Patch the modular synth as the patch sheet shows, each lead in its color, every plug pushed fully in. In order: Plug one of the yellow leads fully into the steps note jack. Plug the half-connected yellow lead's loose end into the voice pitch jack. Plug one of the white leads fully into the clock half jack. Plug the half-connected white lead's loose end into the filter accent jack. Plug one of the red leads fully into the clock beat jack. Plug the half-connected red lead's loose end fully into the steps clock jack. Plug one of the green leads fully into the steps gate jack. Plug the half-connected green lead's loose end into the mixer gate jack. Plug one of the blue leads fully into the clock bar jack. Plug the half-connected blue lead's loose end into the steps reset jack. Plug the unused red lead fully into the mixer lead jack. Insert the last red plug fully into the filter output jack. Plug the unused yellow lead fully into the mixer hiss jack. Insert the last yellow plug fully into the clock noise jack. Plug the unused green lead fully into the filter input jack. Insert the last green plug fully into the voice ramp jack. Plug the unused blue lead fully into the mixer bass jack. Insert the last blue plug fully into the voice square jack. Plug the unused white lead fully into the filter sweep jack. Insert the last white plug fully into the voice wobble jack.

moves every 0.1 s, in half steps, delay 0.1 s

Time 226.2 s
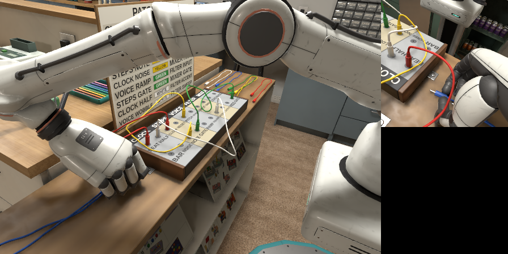C531 R468607364512594532594500466000t524552655i526580657m509562605r486557594l470556585e526516352

Rt500501499i500498499m500500499r500500499l500500499
Rt501503498i501497497m500500495r500500496l500500496
Rl501500496
R503496500i500496498m500500495r500500496l501501496
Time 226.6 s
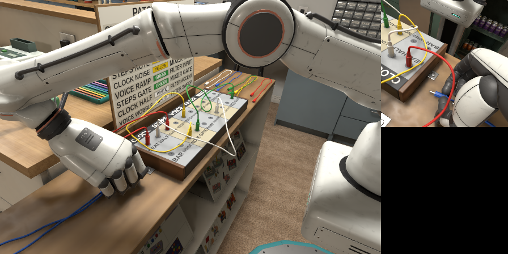C531 R468607364512594532594500466000t525552654i526579656m509562602r486557591l470556582e526516352

R503492500t500503499m500500495r500500496l501501496
R503486500i500497500r500500496
R503482500m500500496r500501496l500501497
R501478499t500504499m500500496r500501496l500501497
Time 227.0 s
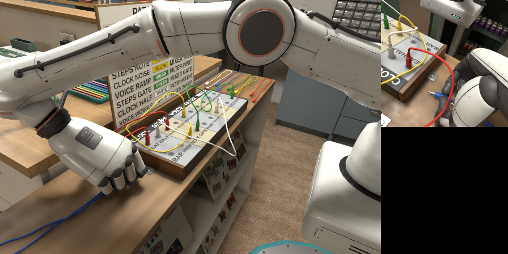C531 R468606364512594532594500466000t525553654i526578656m509562597r486557587l470557578e526516352

R500476494m500500496l500501497
R500478492i501497498m500501497r499501497l500501498
R500482492
R500486494i501496498r499502499
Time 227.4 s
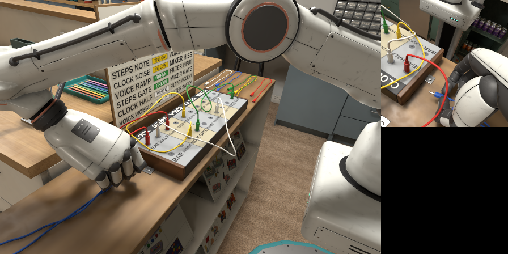C531 R467601363511594532594500466000t524553655i526578657m509563592r486558583l469558575e527514352

R501492496
hold
hold
hold
